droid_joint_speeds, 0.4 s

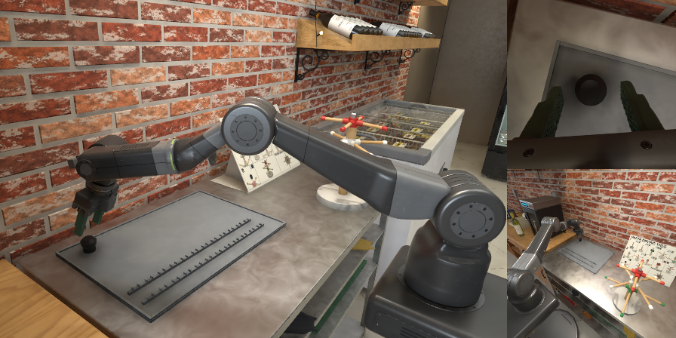R joints -27 80 21 -3 57 8, 848 318 85, 36 14 -92, 34 -94 -1, 58. Torso joints 539. Base. Camera 18 759 577, 54 -76 -35, -81 -59 5

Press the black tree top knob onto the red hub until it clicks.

[-0.02, 0.05, -0.05, -0.02, -0.04, -0.01, 0.48, 0.000, 0.000, 0.000, 0.000]
